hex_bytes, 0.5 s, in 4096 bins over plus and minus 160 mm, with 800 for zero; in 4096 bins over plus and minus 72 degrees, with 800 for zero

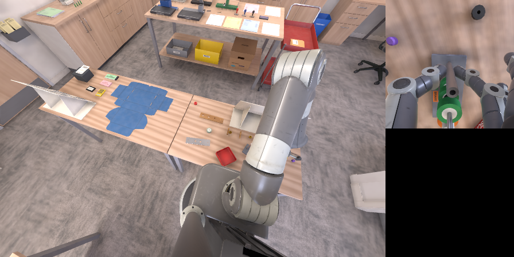R 513 847 231, 8 99 -11, -63 -3 -78, 9, tips 0 -17 176, 30 97 175, 0 15 178, -30 99 174. Base. Camera 1722, 0 88 48, 100 0 0

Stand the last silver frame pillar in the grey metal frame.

7FC80081D800800800DE280079580E80085B7CA80087E81780085F7CD800800800
